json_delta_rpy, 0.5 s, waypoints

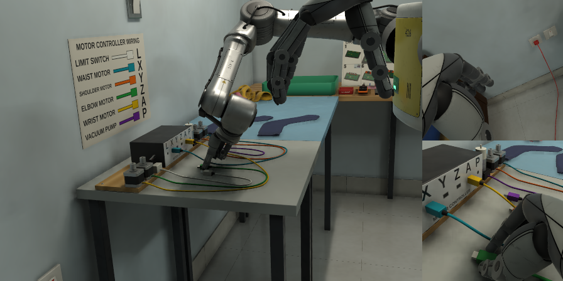R 632 -100 17, 50 -3 -87, -5 -100 0, 3, tips 16 36 135, 17 64 136, 7 47 80, -11 43 71. L 370 564 320, 0 0 -100, -100 0 0, 104, tips 9 10 133, 25 -112 135, 7 -113 135, -11 -113 131. Base. Camera 444 1111 403, 13 -96 -25, -99 -12 -6

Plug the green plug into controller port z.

{"right": {"position": {"x": 0.7, "y": -1.7, "z": 33.8}, "rotation": {"roll": 0.2, "pitch": 0.2, "yaw": -0.3}, "grip": 0.00, "thumb": {"thumb_x": 2.7, "thumb_y": 24.2, "thumb_z": -8.1}, "index": {"index_x": 3.7, "index_y": -23.0, "index_z": -8.7}, "middle": {"middle_x": 0.1, "middle_y": 0.2, "middle_z": -6.6}, "ring": {"ring_x": 0.0, "ring_y": 0.0, "ring_z": -5.2}}, "left": {"position": {"x": 0.3, "y": -0.3, "z": 0.1}, "rotation": {"roll": 0.1, "pitch": 0.0, "yaw": 0.0}}}
